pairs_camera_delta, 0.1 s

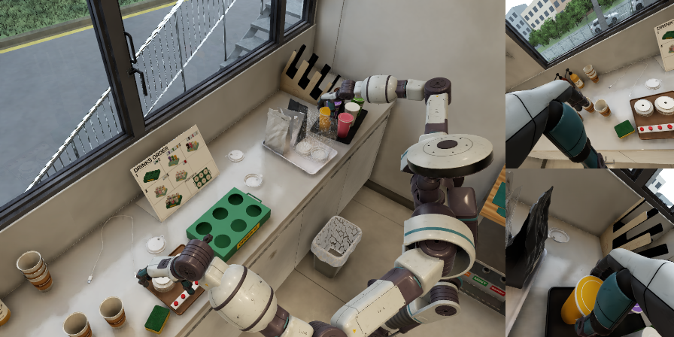R 427 -322 2384, 0 71 71, -50 -61 61, 75, tips 21 8 153, 30 104 155, 6 104 155. L -261 359 1271, -1 71 71, 96 20 -19, 119, tips 22 14 152, 30 -130 154, 6 -130 154. Base. Camera 1579, 1 -71 -71

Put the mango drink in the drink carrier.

R: position x=+0 y=-16 z=-17 grip=-16 thumb thumb_x=+1 thumb_y=+16 thumb_z=+0 index index_x=+0 index_y=-10 index_z=+0 middle middle_x=+0 middle_y=-5 middle_z=-1 | L: position x=+0 y=+0 z=+0 | base forward=+0 left=+0 turn_left=+0.0
